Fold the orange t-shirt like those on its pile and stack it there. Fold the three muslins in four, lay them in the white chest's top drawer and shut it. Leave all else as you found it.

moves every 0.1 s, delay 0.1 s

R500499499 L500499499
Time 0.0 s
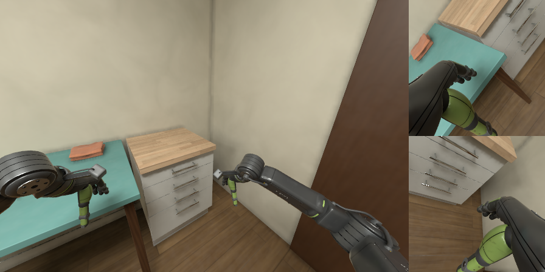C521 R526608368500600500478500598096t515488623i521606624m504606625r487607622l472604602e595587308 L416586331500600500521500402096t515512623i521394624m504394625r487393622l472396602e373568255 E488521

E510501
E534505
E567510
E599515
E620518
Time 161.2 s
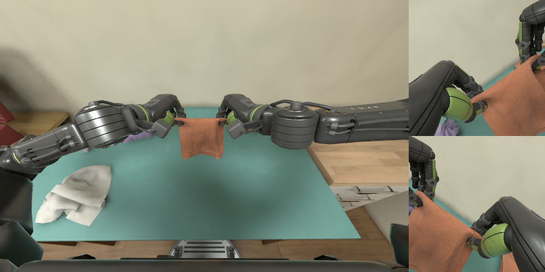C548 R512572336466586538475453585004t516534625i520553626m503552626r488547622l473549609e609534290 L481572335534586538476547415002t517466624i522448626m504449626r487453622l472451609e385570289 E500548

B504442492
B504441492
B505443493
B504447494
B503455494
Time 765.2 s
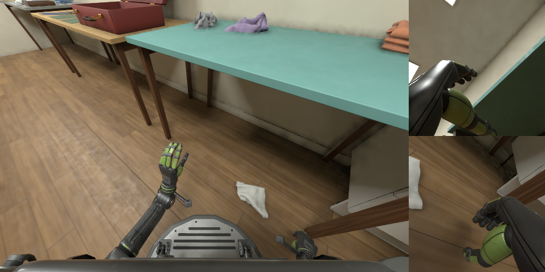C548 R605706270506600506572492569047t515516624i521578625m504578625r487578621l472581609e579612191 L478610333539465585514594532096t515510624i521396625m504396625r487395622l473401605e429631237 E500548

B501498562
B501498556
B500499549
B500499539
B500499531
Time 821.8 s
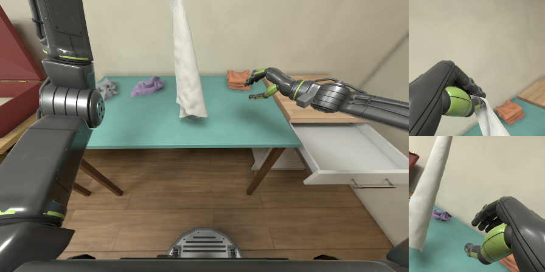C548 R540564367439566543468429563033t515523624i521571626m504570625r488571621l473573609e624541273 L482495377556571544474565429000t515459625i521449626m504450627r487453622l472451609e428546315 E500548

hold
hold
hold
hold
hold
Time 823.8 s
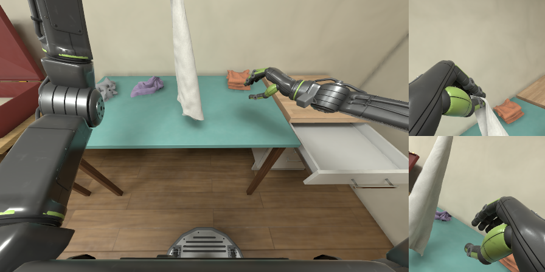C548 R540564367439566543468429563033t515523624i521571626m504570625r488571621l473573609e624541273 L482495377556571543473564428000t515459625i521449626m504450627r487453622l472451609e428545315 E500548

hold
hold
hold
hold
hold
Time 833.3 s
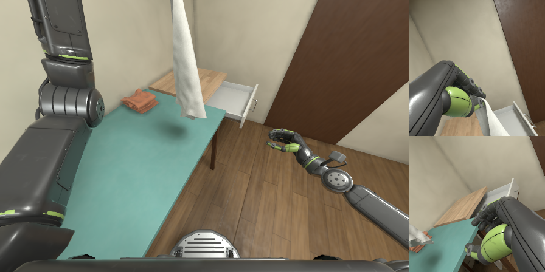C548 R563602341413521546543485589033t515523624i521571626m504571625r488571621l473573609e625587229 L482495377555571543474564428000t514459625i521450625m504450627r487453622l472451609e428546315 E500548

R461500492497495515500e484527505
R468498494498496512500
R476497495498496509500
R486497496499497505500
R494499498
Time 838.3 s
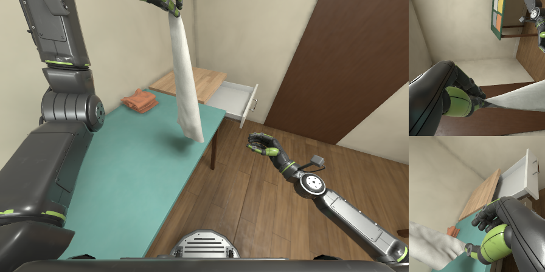C548 R544601338407500537537500593033t515523624i521571626m504571625r488571621l473573609e617601232 L483509355559556558423517562000t513459624i521451625m504449627r487453622l472451609e426550315 E500548

L498504493508510500500
L498504493508510499500
L499503492509510499500e496505499
L499504493509510499500e492503498
L498504493508510499500e496504499
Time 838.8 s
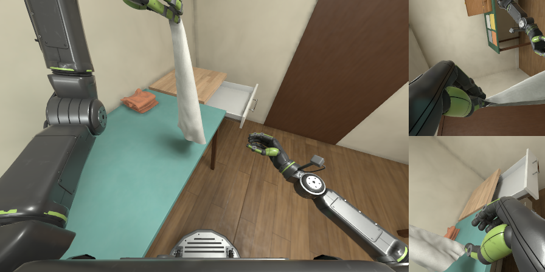C548 R544601338407500537537500593033t515523624i521571626m504571625r488571621l473573609e617601231 L483511352569547555435508576000t513459624i521451625m504449627r487453622l472451609e426553314 E500548

L498503494506508499500e499503500
L498502496504506499500
L499500497
L499499498501501500500
hold
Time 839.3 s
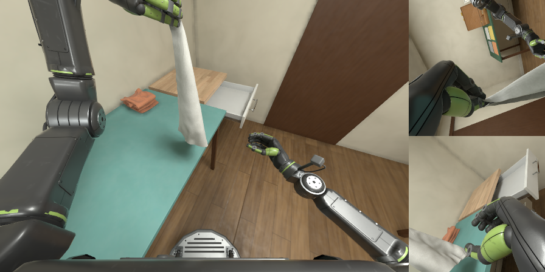C548 R544601338407500537537500593033t515523624i521571626m504571625r488571621l473573609e618600232 L483512350577541550445500584000t513459624i521451625m504449627r487453622l472451609e424554314 E500548

hold
hold
hold
hold
hold
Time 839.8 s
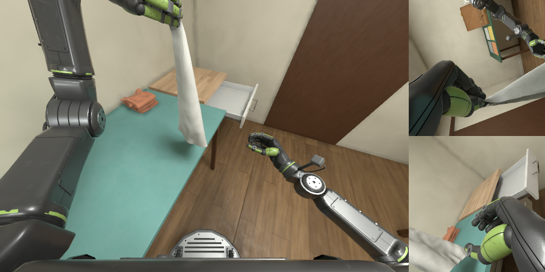C548 R544601338407500537537500593033t515523624i521571626m504571625r488571621l473573609e617600232 L483512350577541550446500584000t513459624i521451625m504449627r487453622l472451609e424554314 E500548

hold
hold
hold
hold
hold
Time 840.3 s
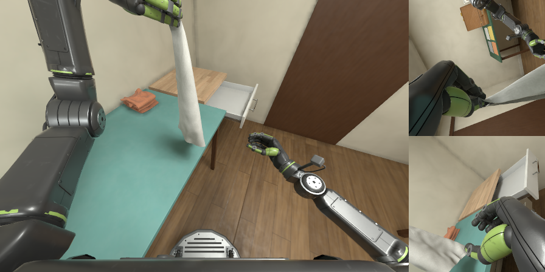C548 R544601338407500537537500593033t515523624i521571626m504571625r488571621l473573609e617600232 L483512350577541550446500584000t513459624i521451625m504449627r487453622l472451609e424554314 E500548

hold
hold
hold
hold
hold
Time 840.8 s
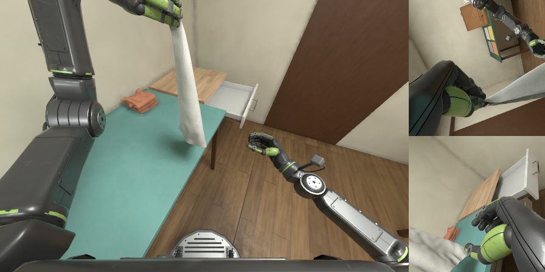C548 R544601338407500537537500593033t515523624i521571626m504571625r488571621l473573609e617600232 L483512350577541550446500584000t513459624i521451625m504449627r487453622l472451609e424554314 E500548

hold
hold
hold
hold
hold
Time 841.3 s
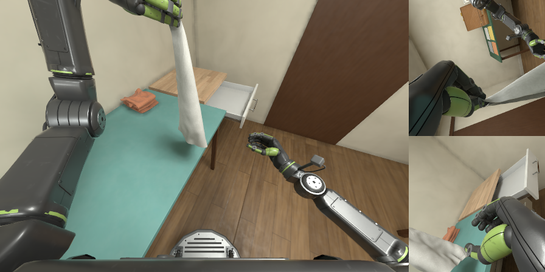C548 R544601338407500537537500593033t515523624i521571626m504571625r488571621l473573609e617600232 L483512350577541550446500584000t513459624i521451625m504449627r487453622l472451609e424554314 E500548

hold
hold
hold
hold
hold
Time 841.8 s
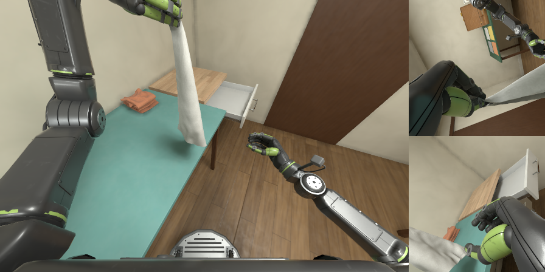C548 R544601338407500537537500593033t515523624i521571626m504571625r488571621l473573609e617600232 L483512350577541550446500584000t513459624i521451625m504449627r487453622l472451609e424554314 E500548

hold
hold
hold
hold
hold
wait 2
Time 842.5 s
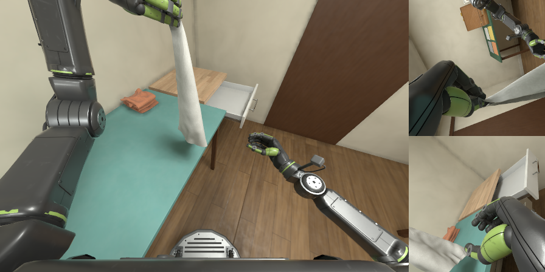C548 R544601338407500537537500593033t515523624i521571626m504571625r488571621l473573609e617600232 L483512350577541550446500584000t513459624i521451625m504449627r487453622l472451609e424554314 E500548

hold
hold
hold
R502504497 L505500496500500501500
R505509495 L512500493499500503500
R509514493500500499500 L518501490497500505500
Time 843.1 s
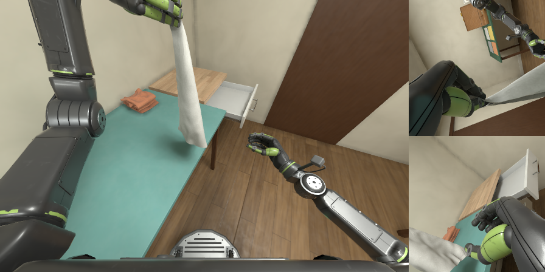C548 R545602337407500537537500593033t515523624i521571626m504571625r488571621l473573609e617602230 L484512349576541550446500584000t513459624i521451625m504449627r487453622l472451609e425554314 E500548

R511518492499500498500 L522502487496499505500e505496502
R511520492499500498500 L523504487496499506500e500495500
R510518493500500498500e483512485 L520505489496500506500
R508518494 L517506490496500506500
R506518495499500499500 L516507491496499507500e505493501
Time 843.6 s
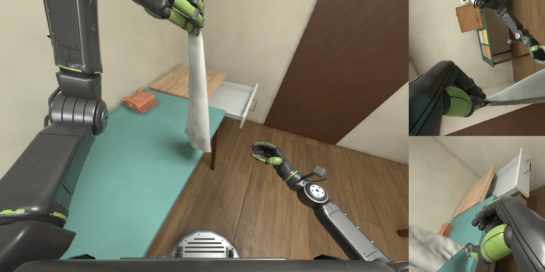C548 R551612334407503537537500593033t515523624i521571626m504571625r488571621l473573609e607610221 L495515344571553547445500583000t513459624i521451625m504449627r487453622l472451609e428552315 E500548

R504517495499500498500 L514507491495499507500e498491499
R504516495 L512508491495500507500e498491499
R503517496500501499500 L510511492495500508500e502492500
R502516497499501499500 L509512492494499508500e499493499
R502516497499501498500 L509515493494499508500e501494500
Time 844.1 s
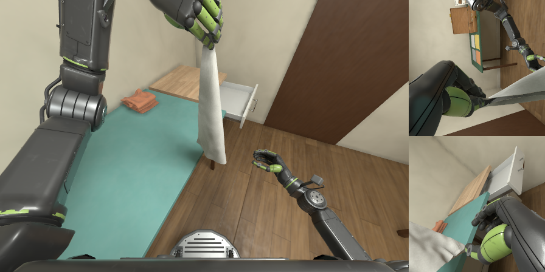C548 R554623332407505538538500593033t515523624i521571626m504571625r488571621l473573609e599615217 L503521340561566543444499583000t513459624i521451625m504449628r487453622l472451609e429547315 E500548

R502515497 L508515493494499508500
R501515497500501499500 L508517492494499509500e503498500
R501515497499501499500 L507518492494499509500e501494500
R501515496499501498500 L505518493493499509500e502497500
R500514497 L505519494493498509500e505499501
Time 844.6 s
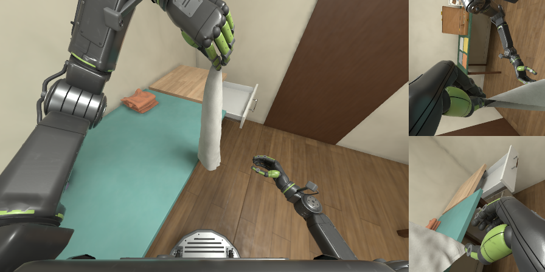C548 R555632331408508539539500592033t515523624i521571626m504571625r488571621l473573609e594618215 L508532336548580535442499581000t513459624i521451625m504449628r487453622l472451609e429545315 E500548

R500514498500501499500 L505519494493499509500e503497500
R499513498500501499500 L504518495494499508500e502495500
R499513497499501499500 L502518496494499508500e502498500
R498512497 L501518496493499508500e502496500
R498512497500501499500 L502518496493499508500e503495500
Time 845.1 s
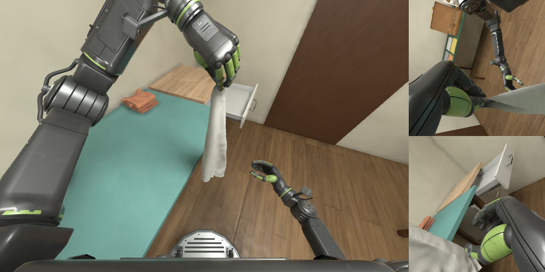C548 R555640330409510541541500591033t515523624i521571626m504571625r488571621l473573609e588621214 L510543334533591525440500580000t513459624i521451625m504449628r487453622l472451609e431544315 E500548

R498512497 L502519496494498508500e505498501
R498511497500500498500 L502519496494499508500
R497510497 L501520497494499508500
R497511497499500499500 L501520497493499508500e507502501
R497511497 L501520496493499509500e506497500
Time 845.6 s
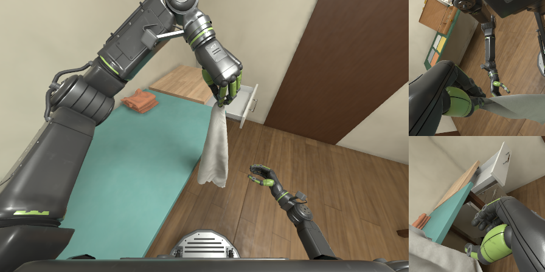C548 R554648329410512541541500591033t515523624i521571626m504571625r488571621l473573609e583623214 L511554332517598514438500578000t513459624i521451625m504449628r487453622l472451609e434544316 E500548

R496510497500501499500 L501520497494498508500e507499501
R496508497 L500520497494499508500e508505501
R496507497 L499516498495499506500e506505501
R497505498 L499511498496499504500
L499505499
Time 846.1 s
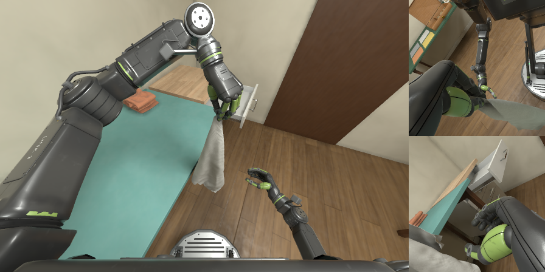C548 R553653328410513542542500591033t515523624i521571626m504571625r488571621l473573609e579624214 L511565331503600503436500577000t513459624i521451625m504449628r487453622l472451609e438544316 E500548

hold
hold
hold
hold
hold
